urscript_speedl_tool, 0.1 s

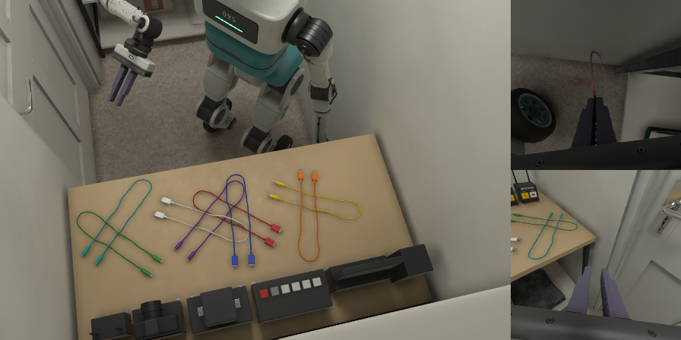R -381 1284 749, -46 57 -68, -83 0 56, 18. L 394 1924 771, 15 99 2, 45 -5 -89, 3. Base. Camera 2255, 5 93 37, 100 -5 0

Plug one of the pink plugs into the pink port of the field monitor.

speedl(in_tool([0.015, 0.002, -0.010, 0.00, 0.00, 0.00]), a=5) # right
rq_move(220) # right
speedl(in_tool([0.007, -0.002, -0.015, 0.00, 0.00, 0.00]), a=5) # left
rq_move(255) # left
set_base([0.000, 0.000, 0.00])
